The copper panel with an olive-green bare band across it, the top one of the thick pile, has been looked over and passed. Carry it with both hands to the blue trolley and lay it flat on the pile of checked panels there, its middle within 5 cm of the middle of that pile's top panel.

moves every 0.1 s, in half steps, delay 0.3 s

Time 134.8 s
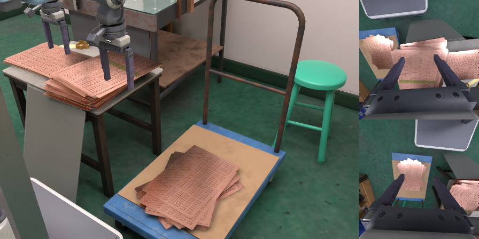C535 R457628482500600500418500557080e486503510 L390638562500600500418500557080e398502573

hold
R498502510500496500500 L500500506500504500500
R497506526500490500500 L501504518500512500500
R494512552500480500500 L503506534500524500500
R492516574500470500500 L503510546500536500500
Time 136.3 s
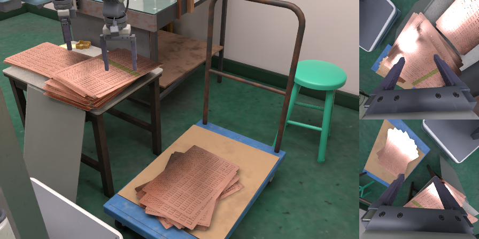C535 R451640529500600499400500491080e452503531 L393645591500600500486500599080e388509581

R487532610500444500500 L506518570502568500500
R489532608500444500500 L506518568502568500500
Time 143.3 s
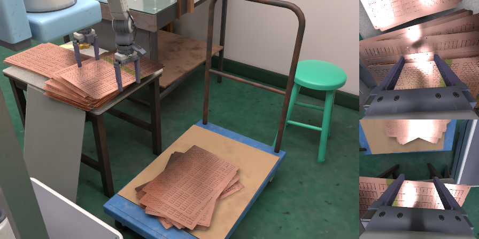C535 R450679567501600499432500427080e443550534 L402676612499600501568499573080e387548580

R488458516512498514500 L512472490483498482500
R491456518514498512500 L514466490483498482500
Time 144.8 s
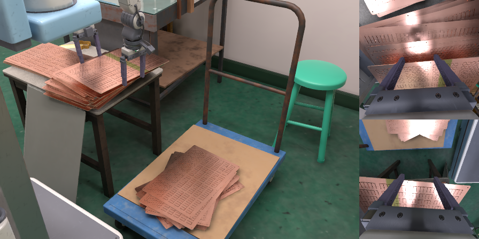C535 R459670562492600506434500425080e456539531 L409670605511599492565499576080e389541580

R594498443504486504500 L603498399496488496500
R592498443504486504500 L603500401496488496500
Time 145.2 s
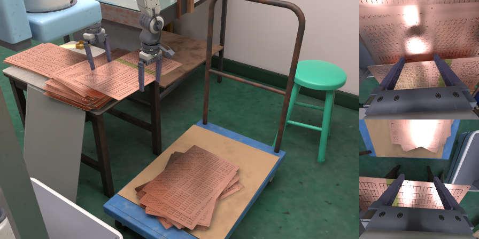C535 R477670550492600505440500420080e470538524 L424670590511599493559499580080e402538572

R590500441502488504500 L605496403496490496500
R590500439502488504500 L607498403496490496500
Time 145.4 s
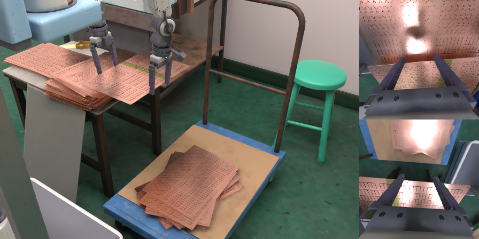C535 R486670545492600506443500418080e477538519 L431670582512599494556499583080e408538566

R590502439502490502500 L607496403496490496500
R588502437502490504500 L607496405496490496500
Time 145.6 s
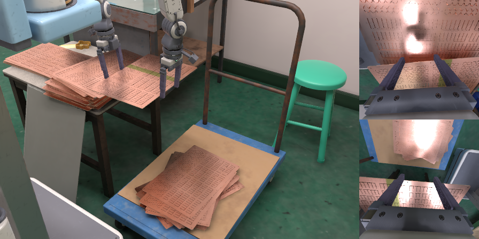C535 R495670539492600505447500415080e484539514 L439670574512599494553499585080e414538560

R588500439502490504500 L607494405496492496500
R588498437502490504500 L609494405496492496500
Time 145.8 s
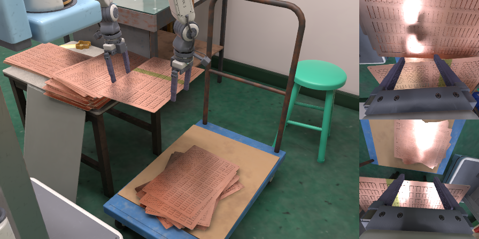C535 R505670533491600505451500413080e489540508 L447670566512599494549499587080e420539553

R588498437502490504500 L609492407498492494500
R586496437502490504500 L607490409498492494500
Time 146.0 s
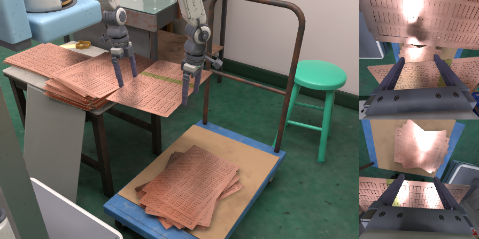C535 R514670527491600504454500411080e493542502 L455670558512599494546499589080e424540546

R574496444502492504500 L600488417498492494500
R563496452502494504500 L588486427498494496500
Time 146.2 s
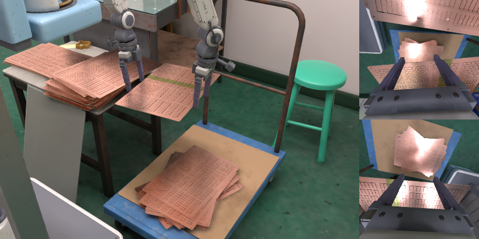C535 R525669520491600504458500409080e497544497 L465670548512599495542500591080e427542539

R543498465502496504500 L572486444498496494500
R529498475502496504500 L557488458498498494500
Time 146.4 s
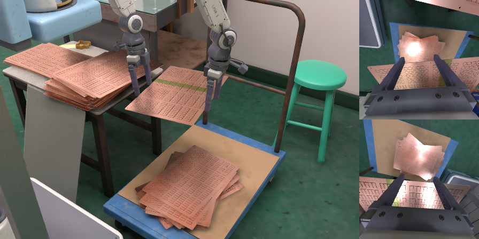C535 R532669516491600504460500408080e499547492 L471670542512599495539500592080e429544532

R510500486 L541490475
hold
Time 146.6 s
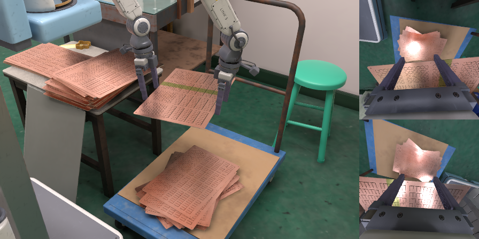C535 R538668512491600503462500407080e501550488 L477669536512599495537500593080e430546528

L520492493500502494500
hold
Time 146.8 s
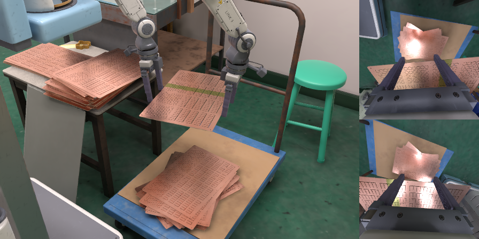C535 R542668509491600503464500407080e501552486 L480669533512599495536500593080e430547526

hold
hold
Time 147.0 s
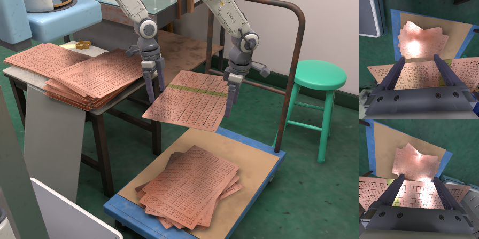C535 R543668509491600503464500407080e501552486 L481669532512599495536500593080e431547526

hold
R486506502 L518496497
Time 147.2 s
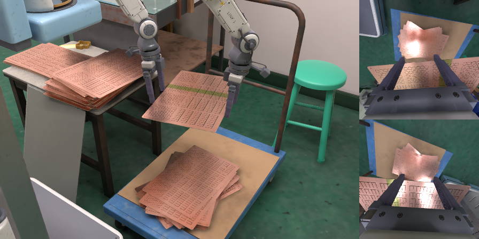C535 R543668509491600503464500407080e501552486 L481669532513599495536500593080e431547525

R486512502e500510500 L518502497e500510498
R484520502e500518500 L518510495e500518498
R484528502e500524502 L518518495e500526498
R484536504e500532502 L518524497e500532498
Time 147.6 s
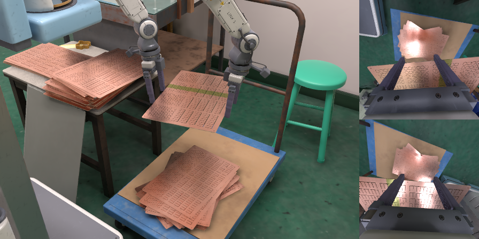C535 R543668509491600503464500407080e501553486 L481669532513599495536500593080e431547525

R484544504e500542502 L518534497e500540500
R484552504e500548500 L518540497e500548500
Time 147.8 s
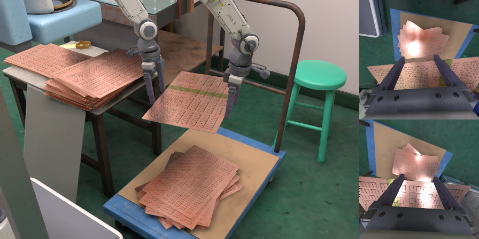C535 R543670508491600503464500407080e501554486 L481671532513599495536500593080e431549525

R486556502e498556500 L518546497e500554498
R484564502e498564500 L518554497e498562498
